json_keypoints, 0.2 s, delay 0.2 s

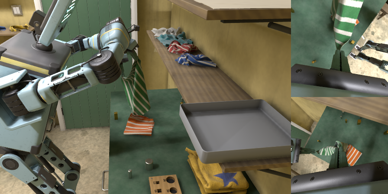R 498 122 1208, 44 34 -83, 60 -80 -1, 2. L 424 296 1042, 18 -42 -89, -90 -43 2, 2. Base. Camera 424 -1057 1600, 9 88 -47, 99 -11 0
{"right": {"points": [445.7, 81.3, 1308.0, 491.8, 130.7, 1208.2, 505.1, 113.2, 1208.0]}, "left": {"points": [402.2, 347.2, 1148.1, 414.0, 291.5, 1041.9, 433.6, 301.0, 1041.4]}, "base": [0.0, 0.0, 0.000]}

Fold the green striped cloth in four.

{"right": {"points": [439.2, 59.3, 1318.5, 488.1, 103.7, 1217.8, 499.2, 86.8, 1217.8]}, "left": {"points": [403.9, 331.9, 1166.4, 416.9, 277.0, 1059.9, 436.0, 284.7, 1060.3]}, "base": [0.0, 0.1, 0.000]}
